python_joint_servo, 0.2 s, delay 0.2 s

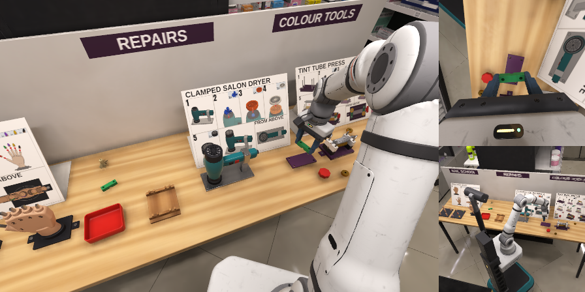R joints 1 26 105 0 50 41, 572 -4 117, -1 0 -100, 66 75 0, 53. Torso joints 479. Base. Camera 0 170 669, 65 17 -74, 25 -97 0
arm.servo_j([0.010, 0.451, 1.828, 0.006, 0.873, 0.707])
arm.gripper.move(0.053)
torso.move(0.479)
base.move(0.000, 0.000, 0.000)

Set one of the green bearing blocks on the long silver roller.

arm.servo_j([0.159, 0.616, 1.531, 0.006, 0.998, 0.735])
arm.gripper.move(0.042)
